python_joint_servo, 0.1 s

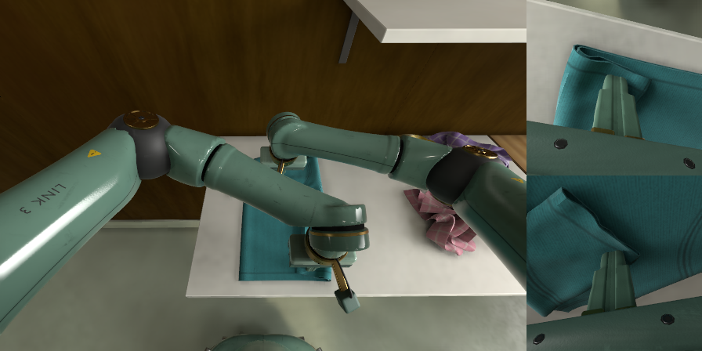R joints 81 18 -86 88 82 -97 101, 572 -49 782, 31 0 -95, 0 100 0, 0. L joints 94 -9 -107 102 -130 92 -94, 313 -103 780, 1 0 -100, 0 100 0, 0. Torso joints 237. Base. Head 0 52. Camera 186 0 1263, 61 0 -79, 0 -100 0
right.servo_j([1.420, 0.307, -1.498, 1.531, 1.440, -1.698, 1.767])
right.gripper.move(0.000)
left.servo_j([1.634, -0.161, -1.864, 1.772, -2.264, 1.607, -1.639])
left.gripper.move(0.000)
torso.move(0.237)
base.move(0.000, 0.000, 0.000)
head.move(0.001, 0.909)

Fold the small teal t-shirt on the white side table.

right.servo_j([1.423, 0.239, -1.502, 1.480, 1.442, -1.709, 1.787])
right.gripper.move(0.015)
left.servo_j([1.643, -0.120, -1.871, 1.824, -2.269, 1.601, -1.626])
left.gripper.move(0.015)
